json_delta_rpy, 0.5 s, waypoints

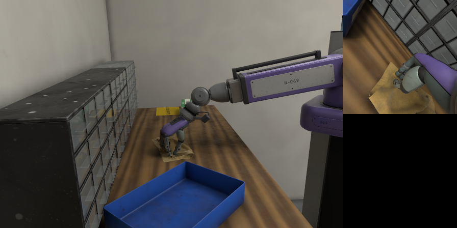R 439 -458 17, 0 -7 -100, 85 -52 4, 8, tips 15 35 122, 21 59 122, 4 57 123, -12 58 120, -28 60 108. Camera 1093 163 423, -70 -66 -28, -68 73 -3

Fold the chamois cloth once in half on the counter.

{"arm": {"position": {"x": 1.7, "y": -1.4, "z": -0.6}, "grip": 0.00, "thumb": {"thumb_x": 0.1, "thumb_y": 9.3, "thumb_z": -0.7}, "index": {"index_x": 0.0, "index_y": -4.2, "index_z": -0.8}, "middle": {"middle_x": 0.0, "middle_y": -9.1, "middle_z": -0.3}, "ring": {"ring_x": 0.0, "ring_y": -9.4, "ring_z": 0.1}, "little": {"little_x": -0.1, "little_y": -8.7, "little_z": -1.2}}}
